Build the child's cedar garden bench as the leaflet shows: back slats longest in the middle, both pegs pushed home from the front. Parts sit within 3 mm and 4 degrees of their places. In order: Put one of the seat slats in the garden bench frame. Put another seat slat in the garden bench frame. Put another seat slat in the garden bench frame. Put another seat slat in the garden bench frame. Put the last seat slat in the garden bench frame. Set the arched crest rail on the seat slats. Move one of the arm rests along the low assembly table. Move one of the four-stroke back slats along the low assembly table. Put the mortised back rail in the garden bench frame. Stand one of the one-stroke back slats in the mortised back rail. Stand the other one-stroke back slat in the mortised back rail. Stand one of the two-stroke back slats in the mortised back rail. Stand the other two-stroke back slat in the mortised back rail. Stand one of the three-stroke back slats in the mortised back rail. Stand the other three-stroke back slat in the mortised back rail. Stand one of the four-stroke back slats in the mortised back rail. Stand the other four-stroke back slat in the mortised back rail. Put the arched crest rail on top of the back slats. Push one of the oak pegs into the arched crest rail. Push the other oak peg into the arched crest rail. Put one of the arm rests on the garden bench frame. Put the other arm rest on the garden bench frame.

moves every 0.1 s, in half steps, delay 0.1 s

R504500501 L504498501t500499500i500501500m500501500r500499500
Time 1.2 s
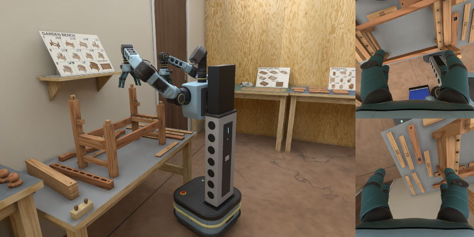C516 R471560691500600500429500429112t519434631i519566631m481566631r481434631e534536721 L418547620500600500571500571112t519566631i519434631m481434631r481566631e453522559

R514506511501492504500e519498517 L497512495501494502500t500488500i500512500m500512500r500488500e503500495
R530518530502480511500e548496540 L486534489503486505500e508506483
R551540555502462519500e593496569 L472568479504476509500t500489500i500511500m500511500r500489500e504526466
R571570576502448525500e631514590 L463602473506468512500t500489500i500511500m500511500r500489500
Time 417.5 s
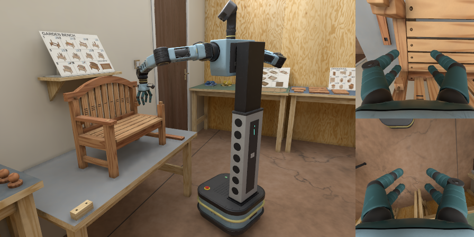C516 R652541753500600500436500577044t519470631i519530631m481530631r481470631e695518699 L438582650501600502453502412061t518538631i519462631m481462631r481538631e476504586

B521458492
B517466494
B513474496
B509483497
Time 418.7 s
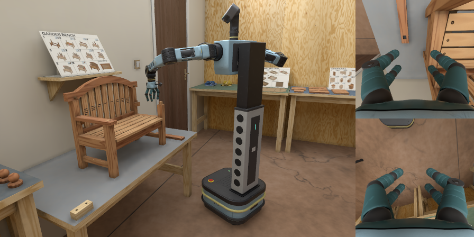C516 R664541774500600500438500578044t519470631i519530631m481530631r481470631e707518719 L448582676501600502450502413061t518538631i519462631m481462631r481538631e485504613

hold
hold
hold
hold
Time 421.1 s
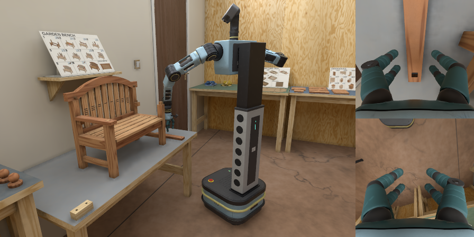C516 R665541774500600500438500578044t519470631i519530631m481530631r481470631e707518719 L476646683500600500453500412064t518540631i519460631m481460631r481541631e489532636

hold
L500522498
L501544496
L501558496
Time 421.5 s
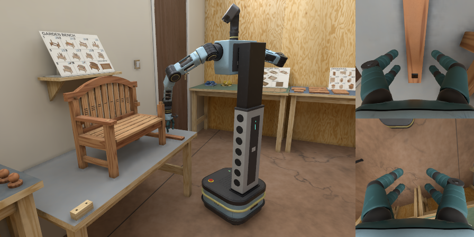C516 R665541774500600500438500578044t519470631i519530631m481530631r481470631e707518719 L476648683500600500453500412064t518540631i519460631m481460631r481541631e489532637

L501556496
L501548496
L500540498
L500532498
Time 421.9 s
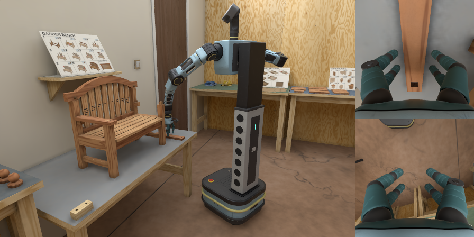C516 R665541774500600500438500578044t519470631i519530631m481530631r481470631e707518719 L476656682500600500453500412064t518540631i519460631m481460631r481541631e494539641

L500526498
hold
hold
L500504498
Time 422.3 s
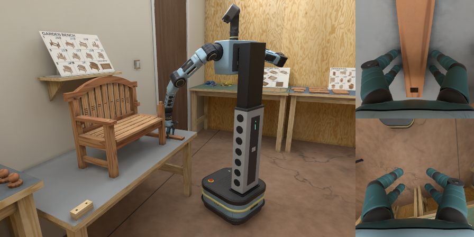C516 R665541774500600500438500578044t519470631i519530631m481530631r481470631e707518719 L476660682500600500453500412064t518540631i519460631m481460631r481541631e497543644

hold
hold
hold
Lt500494500i500506500m500506500r500494500
Lt500488500i500512500m500512500r500487500
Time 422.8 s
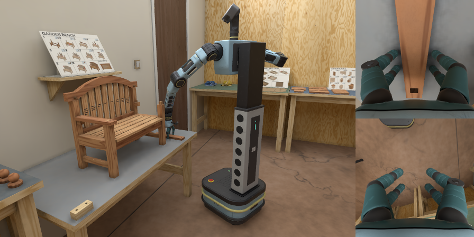C516 R665541774500600500438500578044t519470631i519530631m481530631r481470631e707518719 L476661682500600500453500412064t518540631i519460631m481460631r481541631e498543644

Lt500488500i500512500m500512500
Lt500489500i500512500m500512500r500488500
Lt500496499i500507499m500507499r500494499
Lt500485495i500523493m500523493r500478494
Lt500476491i500537485m500537485r500465486
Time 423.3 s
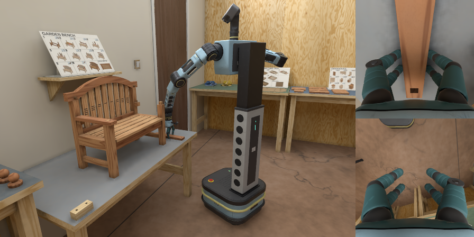C516 R665541774500600500438500578044t519470631i519530631m481530631r481470631e707518719 L476660682500600500453500412046t518531632i519468632m481468632r481531631e498543644

Lt500474491i500539483m500539483r500462484
L500496500
L500482500
L500464500e471466483
L500444498500498500500e459450472
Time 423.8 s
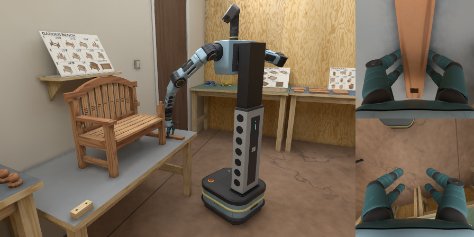C516 R665541774500600500438500578044t519470631i519530631m481530631r481470631e707518719 L476660683500600500453500412043t518529630i519470631m481470631r481529631e497543644

L500430500500494500500
L495424505500476498500
L491426512499456498500
L486440517499438498500
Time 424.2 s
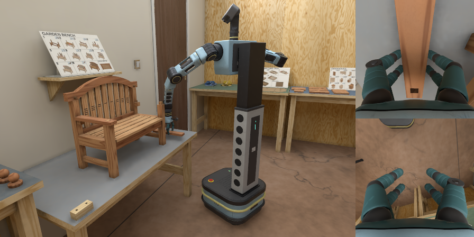C516 R665541774500600500438500578044t519470631i519530631m481530631r481470631e707518719 L475651683499600500456500410043t518529630i519470631m481470631r481529631e491535639

L485454521497428497500
L486460525497424497500
L488456526496422499500
L491444529498422501500e487474503
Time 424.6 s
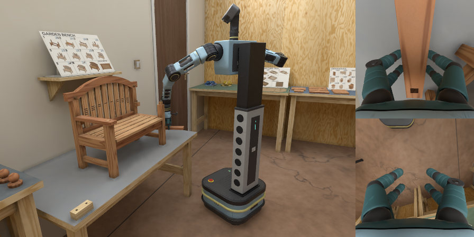C516 R665541774500600500438500578044t519470631i519530631m481530631r481470631e707518719 L473643686501600499489499401043t518529630i519470631m481470631r481529631e489531638

L493432529498422501500
L497422530500422502500
L497414532500420502500
L497408532499420504500
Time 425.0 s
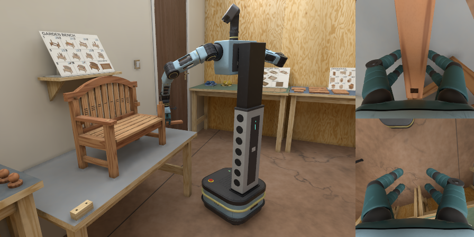C516 R665541774500600500438500578044t519470631i519530631m481530631r481470631e707518719 L472633691501600498530498405043t518529630i519470631m481470631r481529631e487527637

L495404530499420504500
L490402526497420503500
L484400523498420501500
L477398519500422502500e488458491
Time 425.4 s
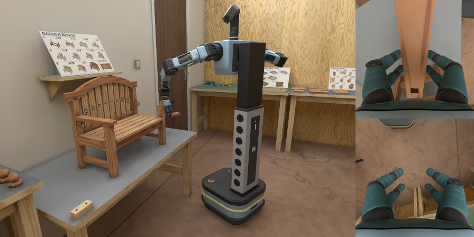C516 R665541774500600500438500578044t519470631i519530631m481530631r481470631e707518719 L471619695500600498567498426043t518529630i519470631m481470631r481529631e484521635

L470398516500422502500
L461396509500422502500
L454394506500420500500
L448394496500420500500
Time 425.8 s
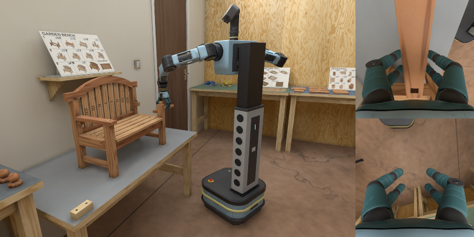C516 R665541774500600500438500578044t519470631i519530631m481530631r481470631e707518719 L468606698500600497589499455043t518529630i519470631m481470631r481529631e483515633

L444396487500420500500
L447402473500422500500
L453408456500422500500
L461416438500422500500
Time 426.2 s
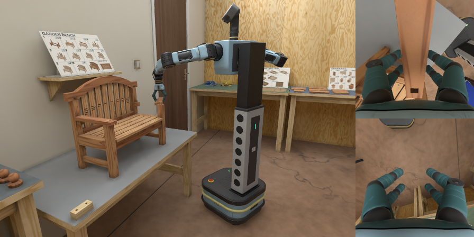C516 R665541774500600500438500578044t519470631i519530631m481530631r481470631e707518719 L459588697501600498600499502043t518529630i519470631m481470631r481529631e482510629

L468424417500420500500
L479436395500420500500
L487446378501422502500
L493458363501422502500
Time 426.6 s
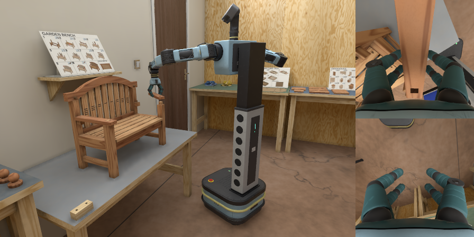C516 R665541774500600500438500578044t519470631i519530631m481530631r481470631e707518719 L453575687502600499590499543043t518529630i519470631m481470631r481529631e483505619

L496468357500424502500
L490486366500428502500
L482504385500438500500
L473522420500454500500
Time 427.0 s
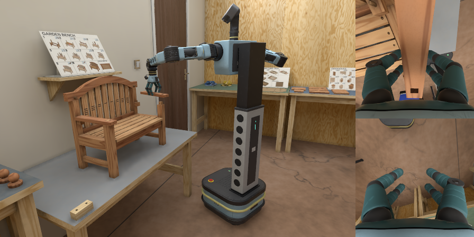C516 R665541774500600500438500578044t519470631i519530631m481530631r481470631e707518719 L452570669500600500569500572043t518529630i519470631m481470631r481529631e490501601

L467532455500470500500
L476528480
L485518492
hold
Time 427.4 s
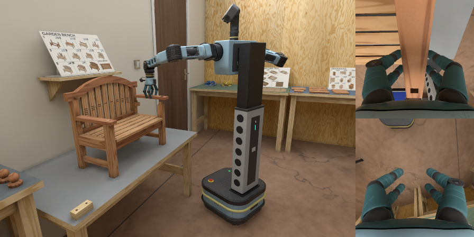C516 R665541774500600500438500578044t519470631i519530631m481530631r481470631e707518719 L447574656500600501548499588043t518529630i519470631m481470631r481529631e492500597

hold
hold
hold
L500498500
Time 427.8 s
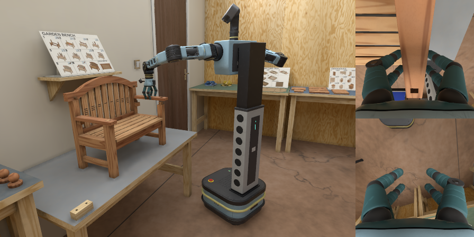C516 R665541774500600500438500578044t519470631i519530631m481530631r481470631e707518719 L446575656500600500548500588043t518529630i519470631m481470631r481529631e492501598

L497500503
L495502505
L492504506
L492504506
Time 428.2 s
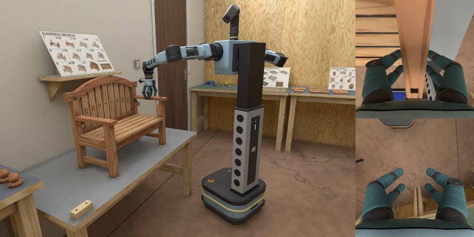C516 R665541774500600500438500578044t519470631i519530631m481530631r481470631e707518719 L445575656500600500548500588043t518529630i519470631m481470631r481529631e492501598

L495506503
L498510501
L500512500
L500514498
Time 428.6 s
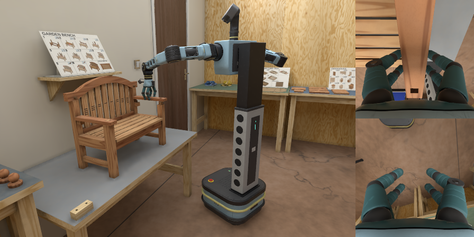C516 R665541774500600500438500578044t519470631i519530631m481530631r481470631e707518719 L444576657500600500548500588043t518529630i519470631m481470631r481529631e491501600

L502512499
L502512499
L502512499
L502514499
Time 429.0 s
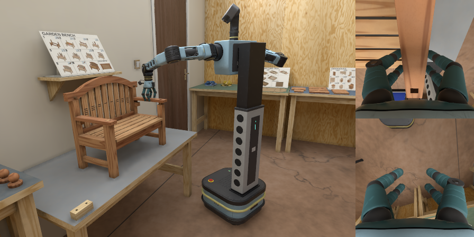C516 R665541774500600500438500578044t519470631i519530631m481530631r481470631e707518719 L444579657500600500548500588043t518529630i519470631m481470631r481529631e491502600

L500514498
L500514498
L502514499
L502512500
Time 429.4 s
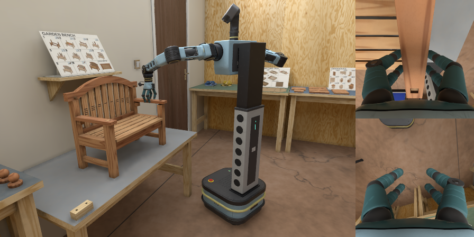C516 R665541774500600500438500578044t519470631i519530631m481530631r481470631e707518719 L444581657500600500548500588043t518529630i519470631m481470631r481529631e490502601

L502512500
L502512499
hold
hold
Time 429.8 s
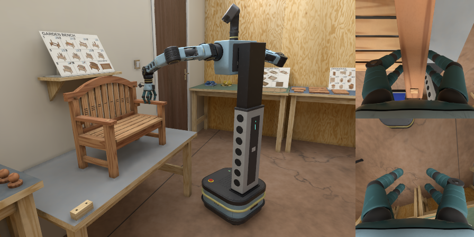C516 R665541774500600500438500578044t519470631i519530631m481530631r481470631e707518719 L444583657500600500548500588043t518529630i519470631m481470631r481529631e490503601

hold
L500498498
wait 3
Lt500479494i500534486m500534486r500467487
Lt500491498i500515496m500515496r500486496
L502500500t500501500i500499500m500499500r500501500
Lt500503500i500497500m500497500r500503500
Lt500504500i500496500m500496500r500504500
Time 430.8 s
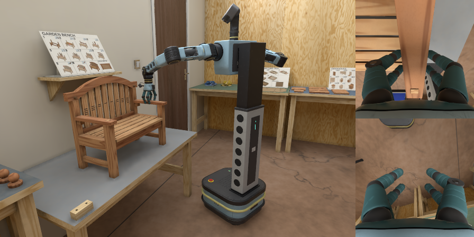C516 R665541774500600500438500578044t519470631i519530631m481530631r481470631e707518719 L444583657500600500548500588046t518530630i519469631m481469631r481531631e490503601

Lt500512500i500489500m500489500r500512500
Lt500510500r500511500
Li500493500m500493500r500507500
Lt500502500
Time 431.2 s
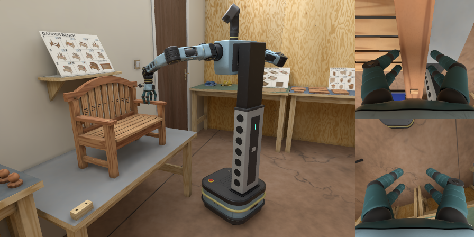C516 R665541774500600500438500578044t519470631i519530631m481530631r481470631e707518719 L444583657500600500548500588064t518540631i519460631m481460631r481540631e490503601

hold
L500498498
L500482498
L502464499
L509440496
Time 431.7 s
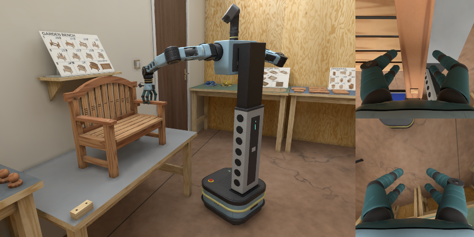C516 R665541774500600500438500578044t519470631i519530631m481530631r481470631e707518719 L444582657500600500548500588069t518542631i519458631m481458631r481542631e490503601

L519424490
L538406480
L556394470
L569392461498500500500
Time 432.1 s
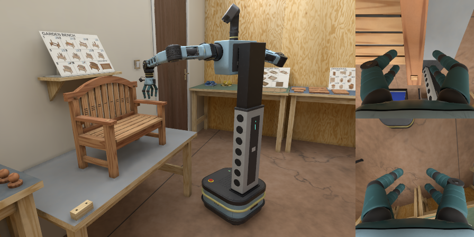C516 R665541774500600500438500578044t519470631i519530631m481530631r481470631e707518719 L447571656499600501548500588069t518542631i519458631m481458631r481542631e492500597

L574398458
L569412461
L561428467
L549442474
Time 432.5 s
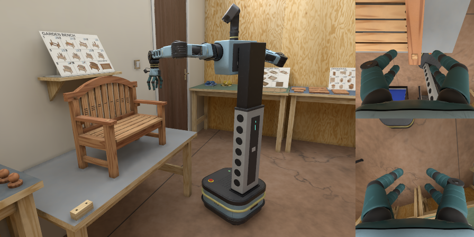C516 R665541774500600500438500578044t519470631i519530631m481530631r481470631e707518719 L458555650499600500548500588069t518542631i519458631m481458631r481542631e500496587

L540454478
L528470484
L516482491
hold
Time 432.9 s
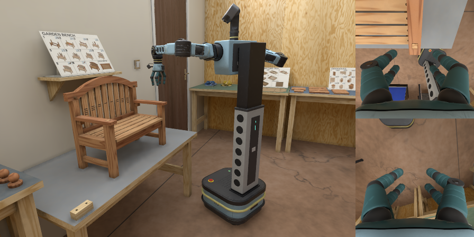C516 R665541774500600500438500578044t519470631i519530631m481530631r481470631e707518719 L464549647499600500548501588069t518542631i519458631m481458631r481542631e506494583

hold
hold
hold
hold
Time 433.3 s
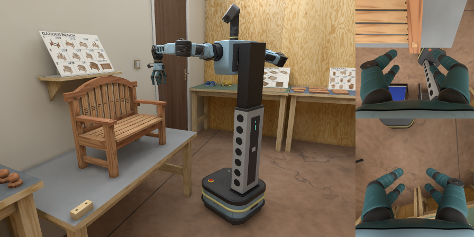C516 R665541774500600500438500578044t519470631i519530631m481530631r481470631e707518719 L464548646500600500548500588069t518542631i519458631m481458631r481542631e506494582

hold
hold
hold
hold
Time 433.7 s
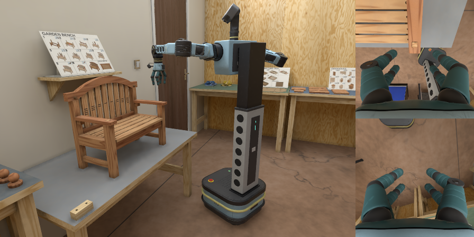C516 R665541774500600500438500578044t519470631i519530631m481530631r481470631e707518719 L464548646500600500548500588069t518542631i519458631m481458631r481542631e506494583

hold
hold
hold
hold
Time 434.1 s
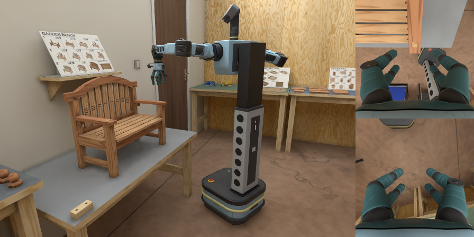C516 R665541774500600500438500578044t519470631i519530631m481530631r481470631e707518719 L464548646500600500548500588069t518542631i519458631m481458631r481542631e506494583

done
